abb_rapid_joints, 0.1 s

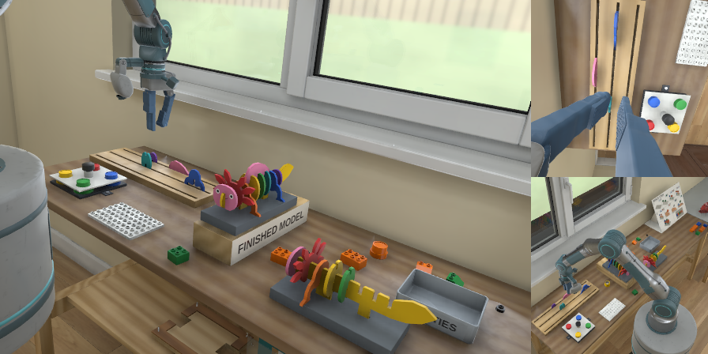R joints -25 42 94 -1 44 -60, 565 248 165, 0 -1 -100, -100 7 0, 16. Torso joints 202. Base. Camera -80 -763 481, 70 62 -35, 69 -72 10
MoveAbsJ [-25.1,42.4,94.3,-0.8,43.6,-60.3], vmax, fine, tool0;
g_MoveTo 16.0;
Set_torso [202.2];
Set_base [0.0,0.0,0.0];

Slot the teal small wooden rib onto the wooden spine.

MoveAbsJ [-28.8,47.3,89.6,0.0,42.6,-63.2], vmax, fine, tool0;
Set_base [0.2,0.0,0.0];
